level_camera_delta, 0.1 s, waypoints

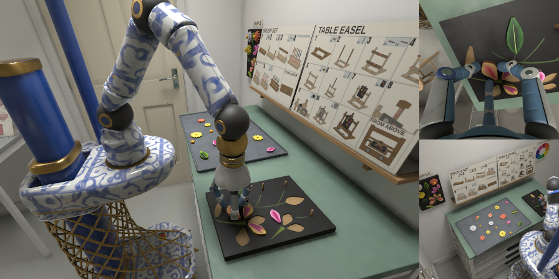R 38 427 386, 0 100 0, 87 0 -49, 36, tips 0 -26 146, 23 13 146, -22 13 146. Base. Camera 470, -3 49 87, 100 6 0

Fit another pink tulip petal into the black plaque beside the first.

R495482544500500500493t500502500i497499499m504498499 B500500500
